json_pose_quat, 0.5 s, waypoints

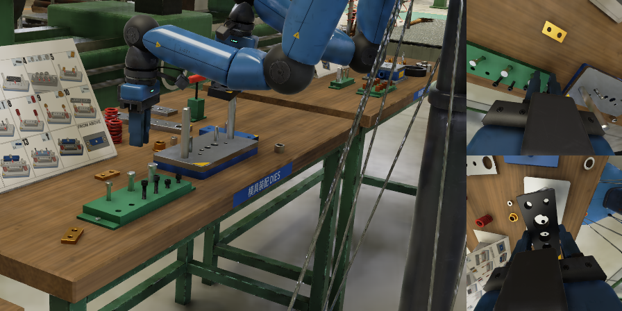R 413 -92 188, 13 0 -99, -99 -9 -13, 56. L 509 182 102, 0 0 -100, 4 -100 0, 19. Base. Camera -127 1456 529, 30 -90 -30, -94 -33 7
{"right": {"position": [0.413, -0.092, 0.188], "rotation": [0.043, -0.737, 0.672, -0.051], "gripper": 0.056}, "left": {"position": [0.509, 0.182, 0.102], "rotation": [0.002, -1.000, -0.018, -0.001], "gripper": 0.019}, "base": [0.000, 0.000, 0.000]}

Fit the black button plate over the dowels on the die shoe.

{"right": {"position": [0.439, -0.054, 0.120], "rotation": [0.005, -0.644, 0.765, -0.002], "gripper": 0.046}, "left": {"position": [0.509, 0.181, 0.102], "rotation": [0.002, -1.000, -0.017, -0.002]}}
